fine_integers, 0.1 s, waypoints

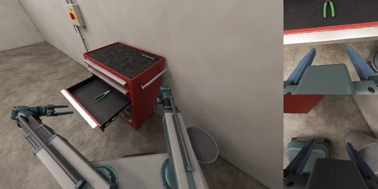R 509 -217 677, 1 -1 -100, 0 -100 1, 80. L 523 530 752, 52 -51 -68, -70 -71 -1, 80. Camera 41 -6 1377, 69 -6 -73, -9 -100 0
50946,-21661,67704,31338,-6,113,8000,52307,53001,75212,24391,-10033,10639,7977

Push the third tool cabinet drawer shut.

50981,-21673,67677,31413,4,-16,8000,52575,52767,73312,25241,-10401,9334,7977
